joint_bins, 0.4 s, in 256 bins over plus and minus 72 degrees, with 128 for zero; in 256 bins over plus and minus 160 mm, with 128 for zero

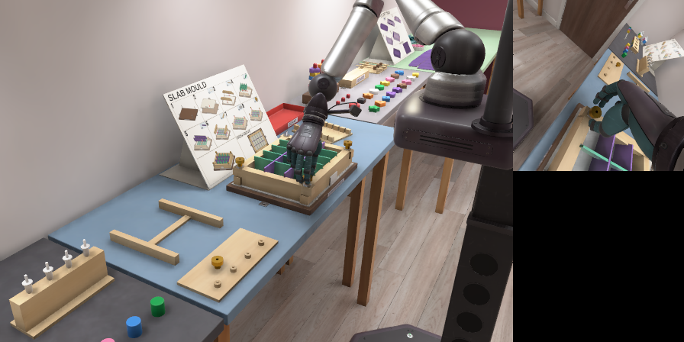R joints 39 67 48 122 -31 14 -74, 356 139 949, 0 0 -100, -7 100 0, 32, tips 15 23 124, 24 70 125, 7 71 125, -10 40 66, -22 39 59. Torso joints 860. Base. Camera -125 1206 1524, 46 -77 -44, -86 -52 1

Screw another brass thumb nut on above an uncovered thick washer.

128 128 128 128 128 128 128 60 127 132 128 128 124 128 128 124 128 128 128 128 128 128 128 128 128 128 128
